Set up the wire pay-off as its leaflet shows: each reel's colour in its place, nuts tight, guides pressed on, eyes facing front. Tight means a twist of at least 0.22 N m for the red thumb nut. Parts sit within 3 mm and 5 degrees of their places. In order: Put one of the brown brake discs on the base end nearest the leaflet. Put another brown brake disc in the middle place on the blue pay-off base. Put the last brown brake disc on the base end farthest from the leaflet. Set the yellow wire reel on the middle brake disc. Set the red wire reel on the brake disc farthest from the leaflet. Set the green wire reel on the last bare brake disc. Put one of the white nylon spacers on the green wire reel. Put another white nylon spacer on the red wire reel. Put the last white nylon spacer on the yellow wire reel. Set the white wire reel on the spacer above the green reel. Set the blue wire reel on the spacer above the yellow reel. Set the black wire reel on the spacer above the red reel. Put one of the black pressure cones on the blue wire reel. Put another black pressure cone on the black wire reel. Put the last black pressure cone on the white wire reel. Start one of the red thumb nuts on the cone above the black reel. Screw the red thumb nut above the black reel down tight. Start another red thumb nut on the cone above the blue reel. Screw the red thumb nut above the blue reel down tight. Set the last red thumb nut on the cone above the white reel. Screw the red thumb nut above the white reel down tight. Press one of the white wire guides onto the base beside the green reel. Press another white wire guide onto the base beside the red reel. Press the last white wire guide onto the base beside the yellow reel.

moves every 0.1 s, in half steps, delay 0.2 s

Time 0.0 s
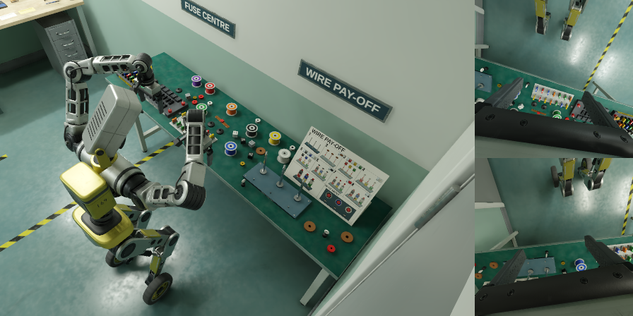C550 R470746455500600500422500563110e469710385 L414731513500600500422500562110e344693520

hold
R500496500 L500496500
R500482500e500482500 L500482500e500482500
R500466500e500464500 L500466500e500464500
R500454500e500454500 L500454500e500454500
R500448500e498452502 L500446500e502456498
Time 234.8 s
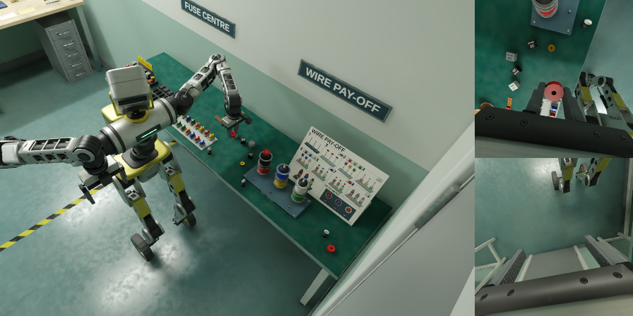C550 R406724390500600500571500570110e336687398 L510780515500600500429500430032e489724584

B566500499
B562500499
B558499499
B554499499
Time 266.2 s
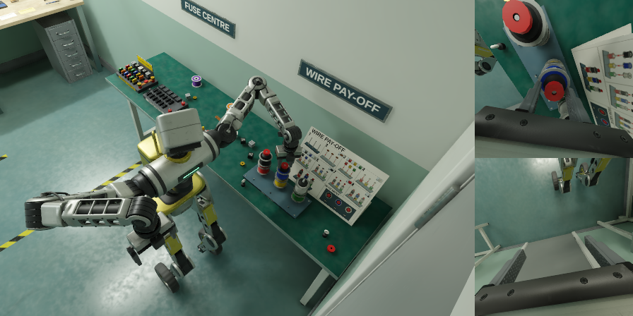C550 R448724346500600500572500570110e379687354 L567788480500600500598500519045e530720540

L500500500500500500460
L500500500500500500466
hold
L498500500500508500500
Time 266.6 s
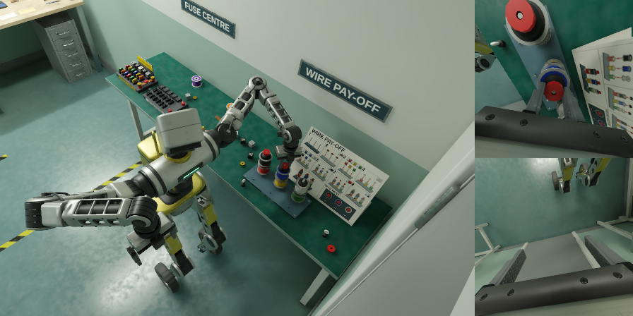C550 R448724346500600500572500570110e379687354 L567788480500600500598500519032e530720540

L500500500500544500500
L500500500500582500500
L500500500500602500500
L500500500500606500500
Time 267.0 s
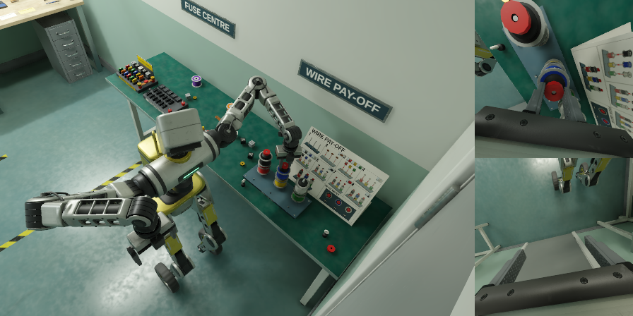C550 R448724346500600500572500570110e379687354 L567788480500600500600500498032e530720540

L500500500500606500500e500508502
L500500500500606500500
L500500500500606500500
L500500500500606500500
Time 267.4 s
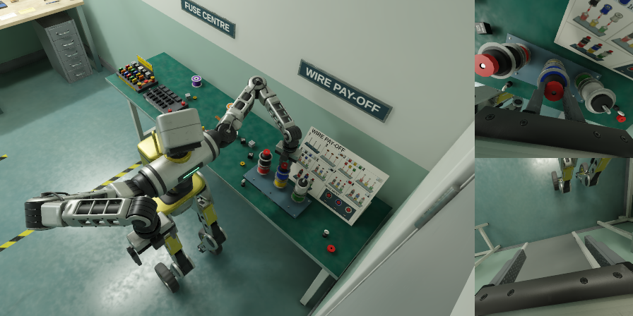C550 R448724346500600500572500570110e379688354 L567788480500600500570500428032e530721540

L500500500500606500500
L500500500500606500500e500508502
L500500500500606500500
L500500500500606500500
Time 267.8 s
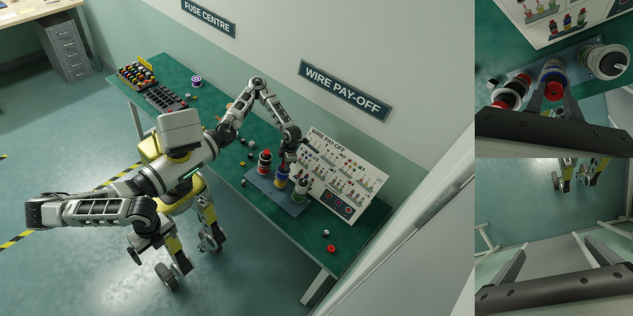C550 R448724346500600500572500570110e379687354 L567788480500600500499500400032e530721540

L500500498500606500500
L500500498500606500500
L500500498500606500500e502508500
L500500500500606500500
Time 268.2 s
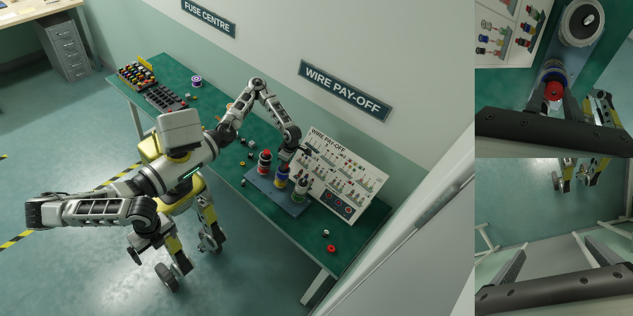C550 R448724346500600500572500570110e379687354 L567788480500600500422500437032e530721540

L500500498500606500500
L500500498502606500500
L500500498502606500500
L498500498500606500500e500508502
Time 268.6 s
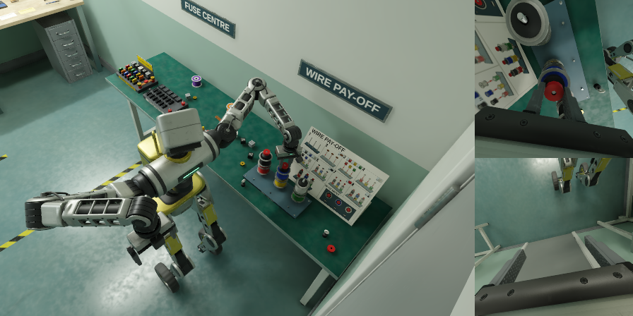C550 R448724346500600500572500570110e379687354 L567788480500600500400500500032e530722541

L498500498500606502500
L498500498500608502500
L498500498500608502500
L498500498500606502500
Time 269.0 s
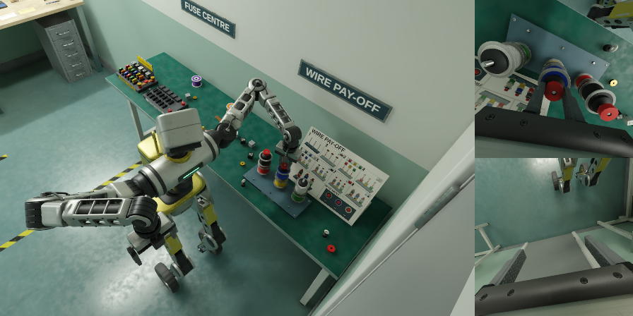C550 R448724346500600500572500570110e379687354 L567788480500600500437500577032e530723541

L498500500500606502500e502504498
L498500500500606502500
L498500500500606500500
L498500498500602500500e500506502
